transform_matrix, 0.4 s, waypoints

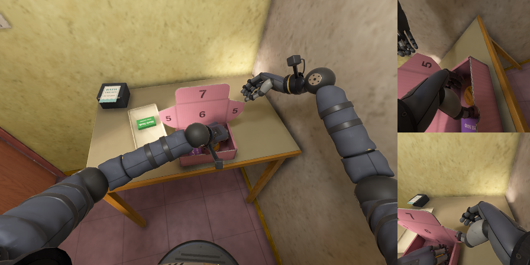R 638 -136 1010, -12 72 -69, 99 15 -1, 23, tips 15 28 124, 21 66 125, 4 65 125, -12 66 121, -28 68 109. L 536 -32 840, 27 17 -95, -59 80 -3, 62, tips 15 -8 124, 21 -85 125, 4 -85 126, -12 -86 121, -27 -88 109. Base. Head 3 52. Camera 125 4 1442, 61 4 -79, 6 -100 0
right matrix: -0.097 0.988 -0.121 0.638 0.679 0.155 0.718 -0.136 0.728 -0.012 -0.686 1.010; gripper: 0.023; thumb: 0.015 0.028 0.124; index: 0.021 0.066 0.125; middle: 0.004 0.065 0.125; ring: -0.012 0.066 0.121; little: -0.028 0.068 0.109
left matrix: -0.758 -0.595 0.269 0.536 -0.571 0.804 0.168 -0.032 -0.316 -0.027 -0.948 0.840; gripper: 0.062; thumb: 0.015 -0.008 0.124; index: 0.021 -0.085 0.125; middle: 0.004 -0.085 0.126; ring: -0.012 -0.086 0.121; little: -0.027 -0.088 0.109
base: 0.000 0.000 0.000
head: 0.061 0.916

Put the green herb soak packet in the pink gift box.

right matrix: -0.096 0.988 -0.119 0.638 0.680 0.152 0.717 -0.136 0.727 -0.012 -0.687 1.010
left matrix: -0.771 -0.584 0.253 0.523 -0.565 0.811 0.150 -0.005 -0.293 -0.027 -0.956 0.902; gripper: 0.087; thumb: 0.014 0.005 0.124; index: 0.021 -0.098 0.125; middle: 0.004 -0.099 0.126; ring: -0.012 -0.098 0.121; little: -0.027 -0.098 0.106
